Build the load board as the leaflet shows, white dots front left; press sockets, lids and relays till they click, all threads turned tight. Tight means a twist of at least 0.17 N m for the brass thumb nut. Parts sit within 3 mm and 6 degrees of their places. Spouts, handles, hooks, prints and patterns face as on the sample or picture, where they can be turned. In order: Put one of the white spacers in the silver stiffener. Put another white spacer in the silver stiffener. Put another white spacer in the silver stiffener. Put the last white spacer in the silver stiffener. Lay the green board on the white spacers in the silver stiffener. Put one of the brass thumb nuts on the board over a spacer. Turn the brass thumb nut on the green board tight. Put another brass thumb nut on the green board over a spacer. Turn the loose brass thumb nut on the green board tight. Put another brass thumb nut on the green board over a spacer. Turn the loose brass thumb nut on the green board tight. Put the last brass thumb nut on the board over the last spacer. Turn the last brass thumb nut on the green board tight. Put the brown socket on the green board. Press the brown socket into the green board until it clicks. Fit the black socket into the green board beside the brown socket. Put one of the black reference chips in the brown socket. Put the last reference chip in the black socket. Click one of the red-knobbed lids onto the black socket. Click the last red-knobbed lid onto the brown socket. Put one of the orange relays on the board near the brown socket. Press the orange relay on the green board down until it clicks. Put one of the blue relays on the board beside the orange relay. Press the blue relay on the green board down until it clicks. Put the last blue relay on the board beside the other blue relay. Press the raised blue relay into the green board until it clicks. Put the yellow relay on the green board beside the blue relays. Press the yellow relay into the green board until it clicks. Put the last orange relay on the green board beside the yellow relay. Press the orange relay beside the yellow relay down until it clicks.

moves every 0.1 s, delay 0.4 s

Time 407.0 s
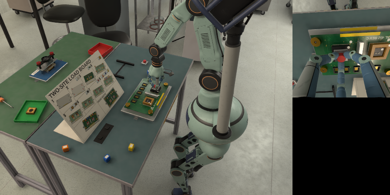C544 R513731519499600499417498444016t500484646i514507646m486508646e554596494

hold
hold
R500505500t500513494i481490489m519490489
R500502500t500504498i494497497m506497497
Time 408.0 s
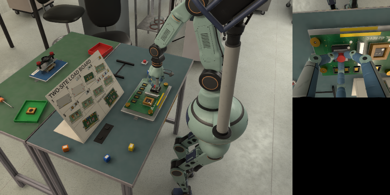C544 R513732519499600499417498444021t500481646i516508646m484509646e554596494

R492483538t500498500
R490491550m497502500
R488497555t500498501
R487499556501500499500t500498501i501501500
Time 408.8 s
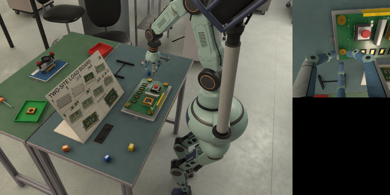C544 R506722551500600498417499444032t500476646i521512646m479512646e550599503

R488500556
R488502555
R489507553
R490513548
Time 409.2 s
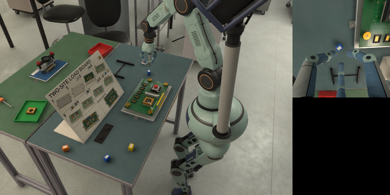C544 R502722572500600498417499444033t500476647i522512646m479512646e543607518

R492522536
R494528523
R497524511
R499516503502500501500
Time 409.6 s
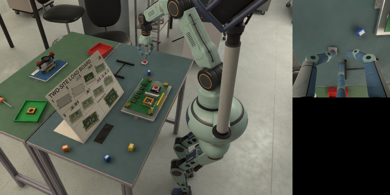C544 R497724595500600498417499444033t500476647i522512646m479512646e538619533

R500508500
hold
hold
hold
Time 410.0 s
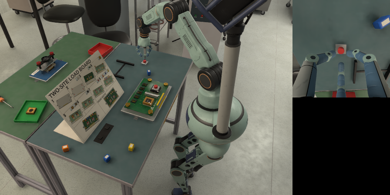C544 R496734602499600499417499444033t500476647i522512646m479512646e535627539

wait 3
R501504500
R501509500
R501513500
R501515500t500505500i496498500m503498500
R500514500
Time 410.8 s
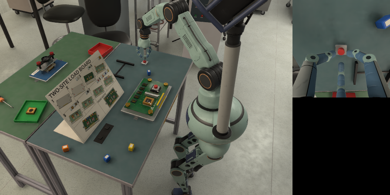C544 R496735602499600500417499444033t500476647i522512646m479512646e535627539

R500510500t500505500i496498500m503498500
R500505500t500505500i496498500m504498500
Rt500505500i496498500
Rt500505500i496498500m504498500
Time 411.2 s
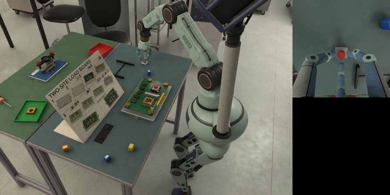C544 R496741602499600500417499444030t500478647i520511646m480511646e534630541

Rt500500499i500500499m504498500
Rt500507496i490494495m509495495
Rt500515492i481489488m518490489
Rt500516492i480489488m518490488
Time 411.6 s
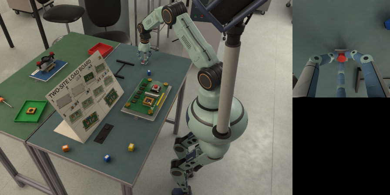C544 R496743602499600500417499444021t500483647i516510647m483510646e534631542

Rt500515493i481490489m516491490
Rt500514493
hold
R500499500m516490490
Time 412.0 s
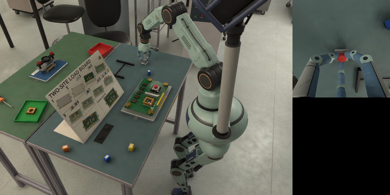C544 R496743602499600500417499444017t500485646i515508646m485508646e534631542

R500494500
R500487499
R500476495
R501467490
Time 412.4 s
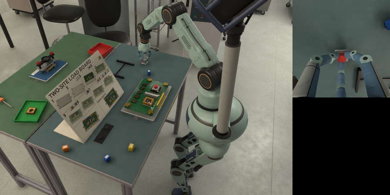C544 R496743602499600500417499444017t500485646i515509646m485509646e534630542

R502466478
R502472465
R502482453499499499500t500515492i480489488m518490489
R503492446t500517491i478487486m520488487
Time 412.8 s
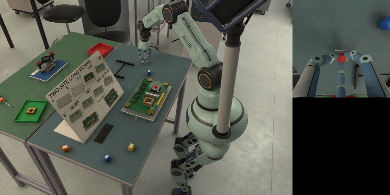C544 R496735601499600500417499444017t500485646i515509646m485508645e536624537

R503497443500499500500t500519490i476486484m523487485
R503499443500499500500t500519489i475485483m524486484
R504500443499499500500
R504500443499499500500
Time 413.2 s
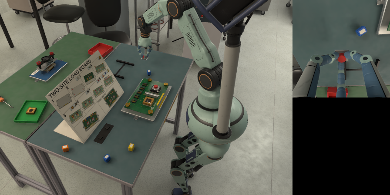C544 R497725584499600500418499443017t500485646i515509646m485508645e540612524

R503500443
R503500444499499500500
R503500443
R503500443499499500500
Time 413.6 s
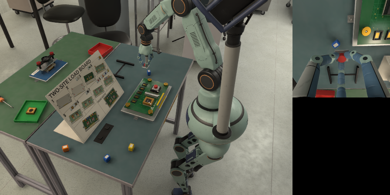C544 R499724558499600501419499442016t500486646i515508646m486508645e544603509

R503500444
R503500444499499499500
R503500444
R503501444499499500500
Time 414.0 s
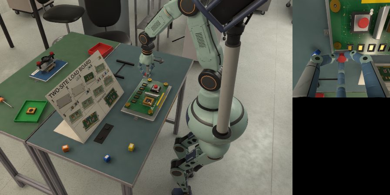C544 R500725533499600501419500441016t500486646i515508646m486508645e550598497

R502502450
R501504459
R501506473
R500507486499499500500
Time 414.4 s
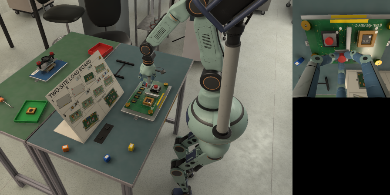C544 R501725508500600501420500440016t500486646i515508646m486508645e555595489

R499505494
R500502498499500500500
R500500500
hold
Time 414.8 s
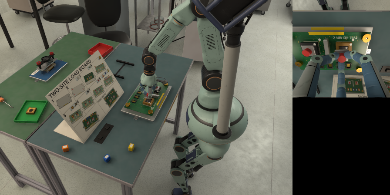C544 R502727493500600501420500439016t500486646i515508646m486509645e554595487

hold
hold
hold
R500501501
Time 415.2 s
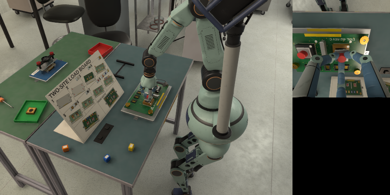C544 R502728492500600500421500439016t500486646i515508646m486509645e554596487

R500503501500501500500
R500505501500502499500i474486483
R500506501
R499505501500501500500
R500505501
R500505500
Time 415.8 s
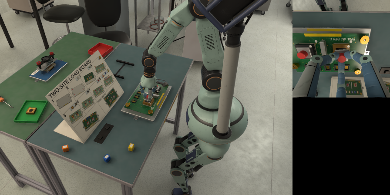C544 R502729492500600500420500440016t500486646i515508646m486509645e552596487

R500505500
R500505500
R500507500
R500508500
